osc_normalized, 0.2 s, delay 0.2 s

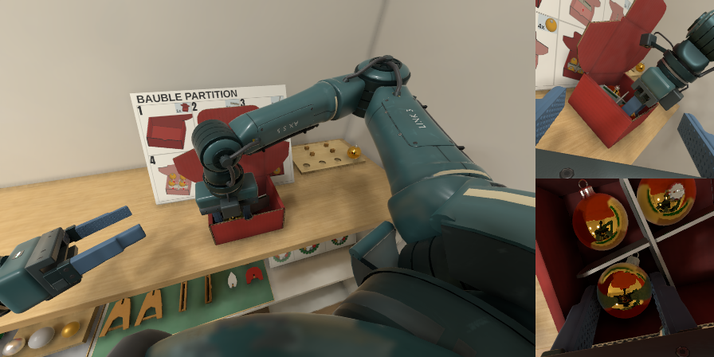R 364 -125 870, 12 -6 -99, -29 -96 2, 48. L 381 47 964, 24 -97 -7, -90 -25 35, 110. Base. Camera 101 -47 1208, 65 -43 -63, -55 -84 0

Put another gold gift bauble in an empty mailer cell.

[-0.001, 0.001, -0.007, 0.000, 0.000, 0.000, -0.15, 0.000, 0.000, 0.000, 0.000, 0.000, 0.000, -1.00, 0.000, 0.000, 0.000]
